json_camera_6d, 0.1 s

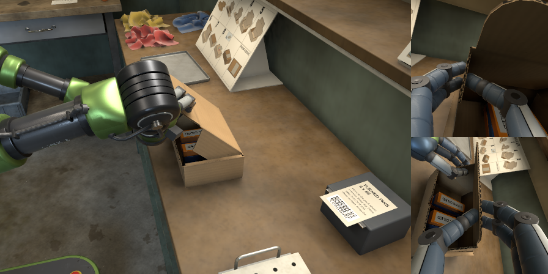R -49 -58 699, 30 -25 92, 52 -76 -38, 0, tips 0 -8 144, 12 8 147, -12 5 145. L -49 -93 860, 98 -15 9, 15 48 -86, 0, tips 0 -12 137, 12 -24 147, -12 -28 146. Base. Camera 554, 0 -80 -60
{"right": {"position": [-0.049, -0.058, 0.699], "rotation": [-0.800, -0.593, 0.094, 0.522, -0.765, -0.378], "gripper": 0.000, "thumb": [0.000, -0.008, 0.144], "index": [0.012, 0.008, 0.147], "middle": [-0.012, 0.005, 0.145]}, "left": {"position": [-0.049, -0.093, 0.860], "rotation": [-0.084, -0.865, -0.494, 0.154, 0.479, -0.864], "gripper": 0.000, "thumb": [0.000, -0.012, 0.137], "index": [0.012, -0.024, 0.147], "middle": [-0.012, -0.028, 0.146]}, "base": [0.000, 0.000, 0.000]}

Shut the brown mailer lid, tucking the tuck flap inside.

{"right": {"position": [-0.048, -0.058, 0.701], "rotation": [-0.818, -0.565, 0.113, 0.485, -0.781, -0.393], "gripper": 0.000, "thumb": [0.000, 0.011, 0.135], "index": [0.012, -0.010, 0.138], "middle": [-0.012, -0.007, 0.140]}, "left": {"position": [-0.050, -0.092, 0.860], "rotation": [-0.083, -0.867, -0.491, 0.149, 0.477, -0.866], "gripper": 0.000, "thumb": [0.000, -0.026, 0.125], "index": [0.012, -0.004, 0.139], "middle": [-0.012, -0.008, 0.140]}, "base": [0.000, 0.000, 0.000]}
